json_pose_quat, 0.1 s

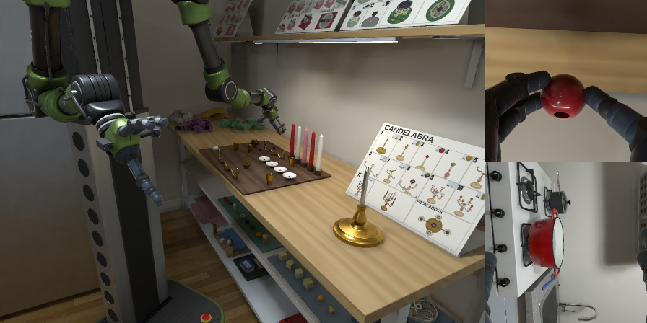R 436 -285 343, 97 -18 -14, 14 -2 99, 126, tips 0 -75 146, 12 74 147, -12 74 147. L 119 836 103, 29 42 -86, -82 58 0, 31, tips 0 24 145, 12 -22 146, -12 -26 146. Base. Camera 839 -618 535, -51 78 -36, 83 55 0
{"right": {"position": [0.436, -0.285, 0.343], "rotation": [0.506, 0.579, 0.483, 0.419], "gripper": 0.126, "thumb": [0.000, -0.075, 0.146], "index": [0.012, 0.074, 0.147], "middle": [-0.012, 0.074, 0.147]}, "left": {"position": [0.119, 0.836, 0.103], "rotation": [0.233, -0.443, 0.857, 0.122], "gripper": 0.031, "thumb": [0.000, 0.024, 0.145], "index": [0.012, -0.022, 0.146], "middle": [-0.012, -0.026, 0.146]}, "base": [0.000, 0.000, 0.000]}

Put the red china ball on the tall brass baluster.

{"right": {"position": [0.436, -0.284, 0.343], "rotation": [0.505, 0.579, 0.483, 0.419]}, "left": {"position": [0.187, 0.830, 0.118], "rotation": [0.236, -0.417, 0.870, 0.114], "gripper": 0.017, "thumb": [0.000, 0.012, 0.141], "index": [0.012, -0.015, 0.143], "middle": [-0.012, -0.013, 0.143]}, "base": [0.000, 0.000, -0.001]}
